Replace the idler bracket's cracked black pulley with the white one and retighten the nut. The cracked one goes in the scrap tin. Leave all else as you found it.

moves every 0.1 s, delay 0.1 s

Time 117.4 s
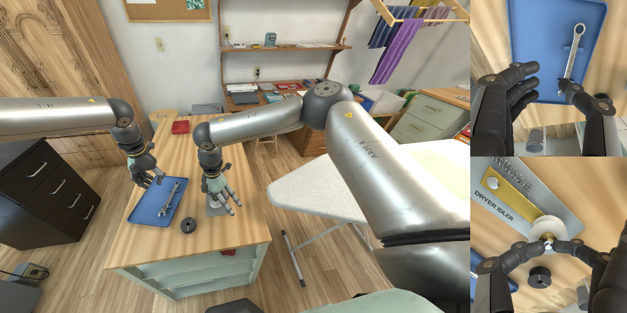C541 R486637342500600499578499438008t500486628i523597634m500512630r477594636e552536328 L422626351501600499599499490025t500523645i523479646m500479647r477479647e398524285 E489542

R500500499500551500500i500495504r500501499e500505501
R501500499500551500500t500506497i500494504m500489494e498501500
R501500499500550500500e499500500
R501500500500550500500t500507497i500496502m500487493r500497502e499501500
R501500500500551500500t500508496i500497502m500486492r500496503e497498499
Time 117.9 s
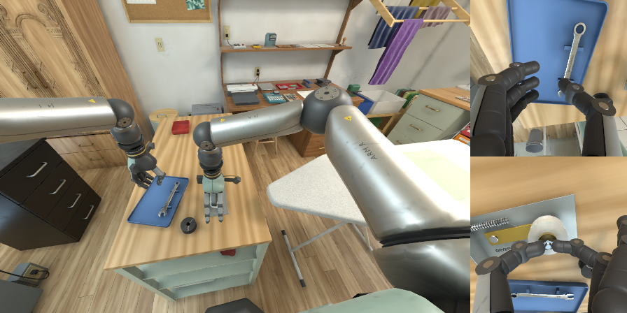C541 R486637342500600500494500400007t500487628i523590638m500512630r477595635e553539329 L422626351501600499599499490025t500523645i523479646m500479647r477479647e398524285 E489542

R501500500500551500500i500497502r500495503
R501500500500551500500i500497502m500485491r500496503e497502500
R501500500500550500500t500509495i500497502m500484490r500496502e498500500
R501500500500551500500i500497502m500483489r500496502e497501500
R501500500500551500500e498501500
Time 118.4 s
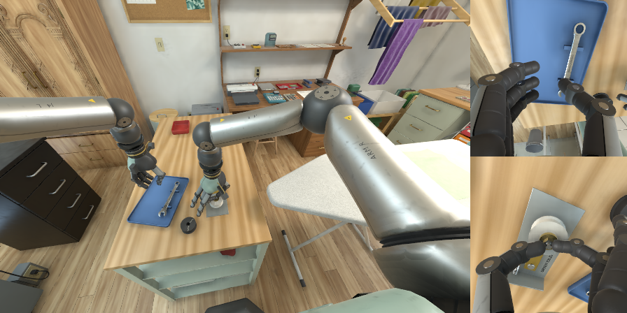C541 R485637342500600500414500449007t500487628i523586641m500512630r477589640e553539329 L422626351501600499599499490025t500523645i523479646m500479647r477479647e398524285 E489542

R501500500500544500500t500510494i500497501m500482488r500495503
R501500500500533500500e498502500
R501500500500526500500t500511494i500497501m500480487r500495502e498496499
R501500500500523500500
R501500500500522500500t500512493i500498502m500479486r500497501e499501500
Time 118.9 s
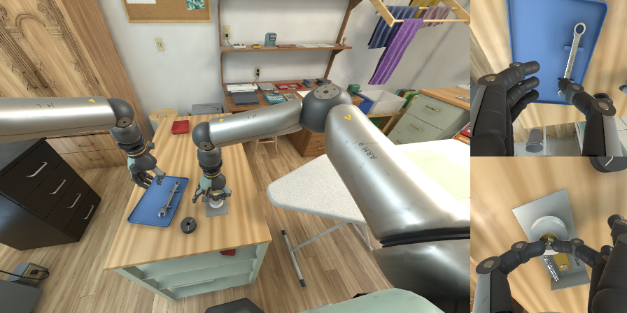C541 R485637342500600500401500515007t500487628i523582643m500512631r477582643e552538329 L422626351501600499599499490025t500523645i523479646m500479647r477479647e398524285 E489542

R502500500500522500500
R502500500500522500500i500497502m500478485r500498502e499501500
R502500500500522500500e497496499
R501500499501522500500i500499500r500498501
R501500499500522500500
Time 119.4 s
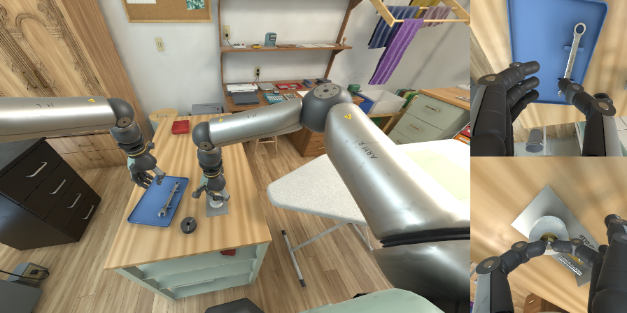C541 R485637342500600500416500554007t500487629i523579645m500512631r477579645e552538328 L422626351501600499599499490025t500523645i523479646m500479647r477479647e398524285 E489542

R501499499500500500500i500499500
hold
hold
hold
hold
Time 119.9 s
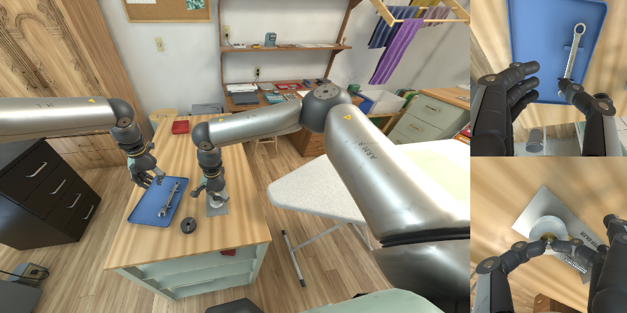C541 R485637342500600501419500558007t500487629i523578645m500511631r477578645e552538328 L422626351501600499599499490025t500523645i523479646m500479647r477479647e398524285 E489542

Rm500480485
Rt500506497m500489494
Rt500499500m500499500
Rm500501500
Rt500499500
Rt500498500m500502500
Rm500502500
Rt500494500i500503499m500506500r500503499
Rt500495500i500513493r500513493
Ri500514492r500514492
Ri500516490r500513492
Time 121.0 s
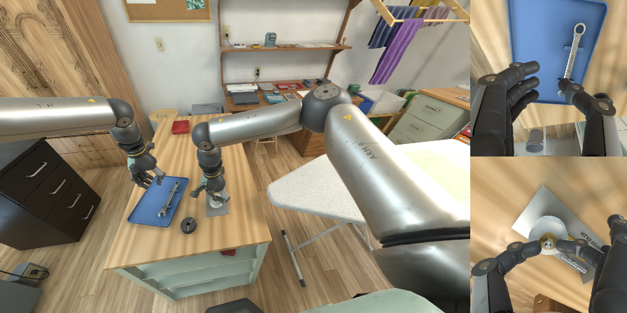C541 R485637342500600501419500558018t500481629i523585642m500517631r477585641e552538328 L422626351501600499599499490025t500523645i523479646m500479647r477479647e398524285 E489542

Ri500513491r500512491
Ri500509493r500510492
R501493499i500505496r500507494
R501484500r500504497
R501476500i500503498e500482496
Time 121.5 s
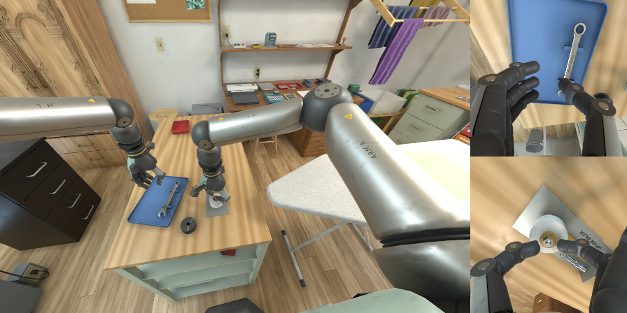C541 R486635342500600501419500558020t500480629i523601631m500518631r477601630e552537328 L422626351501600499599499490025t500523645i523479646m500479647r477479647e398524285 E489542

R501473499r500501499e499476494
R501476499e499479494
R501483499e499485495
R501490499e500494498
R501495499e499500500
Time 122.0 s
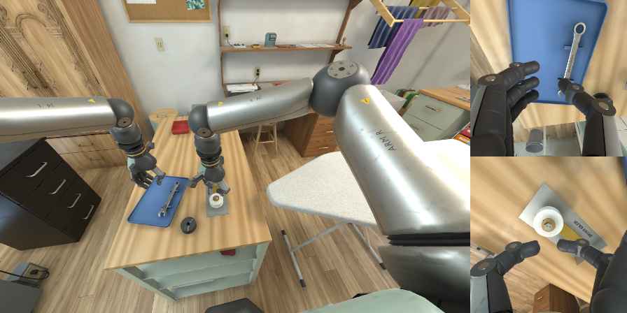C541 R486624342500600501419500558020t500480629i523602630m500518631r477602629e553527326 L422626351501600499599499490025t500523645i523479646m500479647r477479647e398524285 E489542

Re498501500
hold
hold
Rt500498503i500499500m500503502r500498501
Rt500485513i500492506m500515512r500491507
Rt500467518i500487509m500536517r500482513
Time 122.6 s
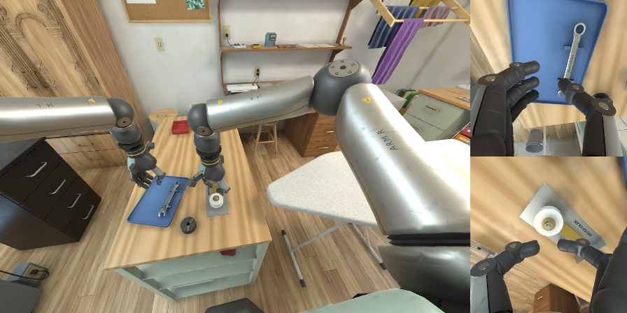C541 R486623342500600500419500558024t500479631i523599632m500520633r477601630e553526325 L422626351501600499599499490025t500523645i523479646m500479647r477479647e398524285 E489542

Rt500454513i500483510m500546512r500476514
Rt500461505i500488507m500539504r500480512
Rr500488506
Rt500486497i500500499m500509498
hold
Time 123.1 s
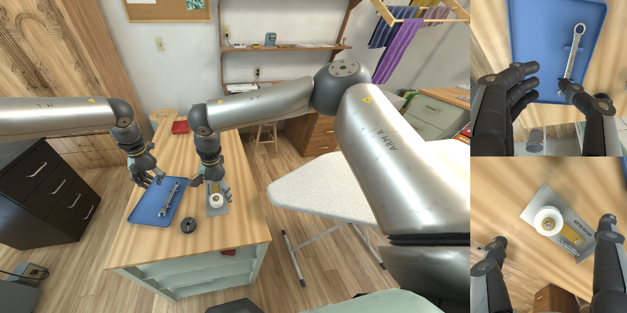C541 R486623342500600501419500558126t500429647i523575648m500573647r477575646e553526325 L422626351501600499599499490025t500523645i523479646m500479647r477479647e398524285 E489542

Rt500497498i500499498r500499500
R500500500500491500500t500502499i500496498m500497499r500496500 L506502500500500501500
R500501502500476500500t500506500i500493498m500493500r500493500 L515508502501500502500
R500501504500466500500t500509500i500492498m500491500r500490500 L521513503501500503500
R500501504500464501500t500511500i500491499m500490500r500490500e494493497 L522514504500500503500
